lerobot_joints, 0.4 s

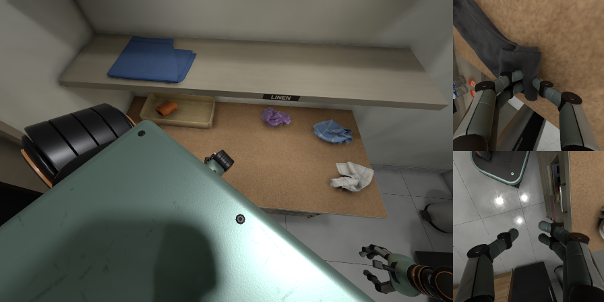R joints -18 45 121 47 -91 -3, 340 -343 987, 4 10 -99, 91 41 7, 32, tips 0 -25 145, 12 24 147, -12 24 146. L joints -18 -2 96 -18 -101 143, 213 295 825, -38 29 -88, 70 -53 -47, 13, tips 0 15 145, 12 -16 147, -12 -15 147. Torso joints 891. Base. Head 40 62. Camera 101 40 1633, 36 30 -88, 64 -77 0
{"right_j1.pos": -17.7, "right_j2.pos": 44.7, "right_j3.pos": 121.2, "right_j4.pos": 46.9, "right_j5.pos": -91.2, "right_j6.pos": -2.5, "right_grip.pos": 25, "right_thumb_x.pos": 0.0, "right_thumb_y.pos": -25.0, "right_thumb_z.pos": 145.4, "right_index_x.pos": 11.5, "right_index_y.pos": 24.3, "right_index_z.pos": 146.8, "right_middle_x.pos": -11.5, "right_middle_y.pos": 24.0, "right_middle_z.pos": 146.3, "left_j1.pos": -18.4, "left_j2.pos": -1.5, "left_j3.pos": 96.5, "left_j4.pos": -18.4, "left_j5.pos": -100.6, "left_j6.pos": 142.7, "left_grip.pos": 10, "left_thumb_x.pos": 0.0, "left_thumb_y.pos": 14.9, "left_thumb_z.pos": 145.5, "left_index_x.pos": 11.5, "left_index_y.pos": -15.7, "left_index_z.pos": 147.0, "left_middle_x.pos": -11.5, "left_middle_y.pos": -14.7, "left_middle_z.pos": 146.9, "t1.pos": 890.6, "forward.pos": 0.0, "left.pos": 0.0, "turn_left.pos": 0.0, "pan.pos": 39.9, "tilt.pos": 61.9}

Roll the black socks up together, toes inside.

{"right_j1.pos": -17.6, "right_j2.pos": 44.6, "right_j3.pos": 121.3, "right_j4.pos": 46.9, "right_j5.pos": -91.3, "right_j6.pos": -2.5, "right_grip.pos": 26, "right_thumb_x.pos": 0.0, "right_thumb_y.pos": -24.9, "right_thumb_z.pos": 145.4, "right_index_x.pos": 11.5, "right_index_y.pos": 24.4, "right_index_z.pos": 146.9, "right_middle_x.pos": -11.5, "right_middle_y.pos": 24.7, "right_middle_z.pos": 146.8, "left_j1.pos": -18.5, "left_j2.pos": -1.4, "left_j3.pos": 96.1, "left_j4.pos": -18.1, "left_j5.pos": -100.0, "left_j6.pos": 142.9, "left_grip.pos": 0, "left_thumb_x.pos": 0.0, "left_thumb_y.pos": 7.1, "left_thumb_z.pos": 145.7, "left_index_x.pos": 11.5, "left_index_y.pos": -6.4, "left_index_z.pos": 146.9, "left_middle_x.pos": -11.5, "left_middle_y.pos": -5.5, "left_middle_z.pos": 146.8, "t1.pos": 890.5, "forward.pos": -0.1, "left.pos": 0.0, "turn_left.pos": 0.0, "pan.pos": 39.9, "tilt.pos": 61.9}
